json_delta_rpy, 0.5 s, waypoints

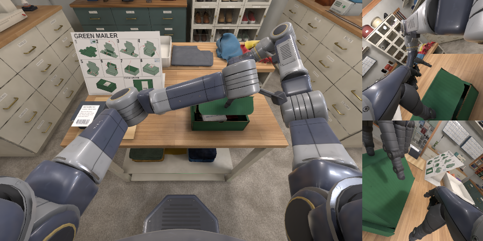R 632 -231 127, -5 12 -99, 14 98 11, 71, tips 15 -12 123, 15 103 124, 6 44 74, -10 40 66, -21 39 59. L 490 -193 185, 27 -1 -96, -85 47 -24, 67, tips 16 8 123, 15 -104 124, 6 -43 74, -10 -40 66, -21 -39 60. Base. Head 0 54. Camera 107 -1 542, 58 0 -81, 0 -100 0

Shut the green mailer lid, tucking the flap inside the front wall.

{"right": {"position": {"x": -16.1, "y": 32.8, "z": -69.1}, "rotation": {"roll": -2.4, "pitch": -1.6, "yaw": 6.6}, "thumb": {"thumb_x": 0.1, "thumb_y": 0.3, "thumb_z": 0.5}, "index": {"index_x": -0.2, "index_y": 2.1, "index_z": -0.2}, "middle": {"middle_x": 0.0, "middle_y": 0.2, "middle_z": -0.6}, "ring": {"ring_x": 0.0, "ring_y": 0.1, "ring_z": -0.2}, "little": {"little_x": -0.2, "little_y": 0.4, "little_z": -0.5}}, "left": {"position": {"x": 0.3, "y": -0.4, "z": -0.4}, "rotation": {"roll": -0.1, "pitch": -0.1, "yaw": 0.0}, "grip": 0.69, "thumb": {"thumb_x": -0.4, "thumb_y": -0.3, "thumb_z": 0.0}, "index": {"index_x": 0.0, "index_y": -1.7, "index_z": -0.7}, "middle": {"middle_x": 0.0, "middle_y": 0.0, "middle_z": -0.7}, "ring": {"ring_x": 0.0, "ring_y": -0.1, "ring_z": 0.1}, "little": {"little_x": 0.2, "little_y": 0.0, "little_z": 0.0}}, "base": {"forward": 0.0, "left": 0.2, "turn_left": 0.0}, "head": {"pan": -0.1, "tilt": -0.1}}
